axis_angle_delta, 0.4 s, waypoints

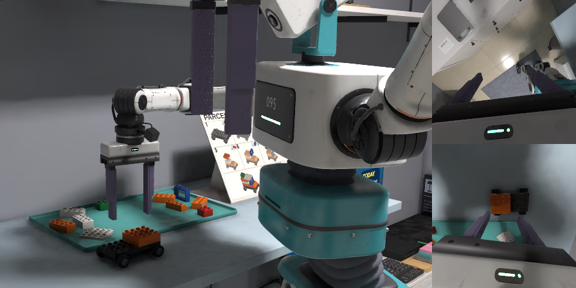R 375 -300 99, 0 0 -100, 95 32 0, 78. L 372 427 428, 0 0 -100, 0 -100 0, 128. Base. Camera 537 1010 507, -26 -95 -18, -96 27 2

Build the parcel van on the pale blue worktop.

right position: 7.7 -8.8 0.3; rotation: 0.00 0.00 -1.00 35.7
left position: 0.0 0.0 0.0
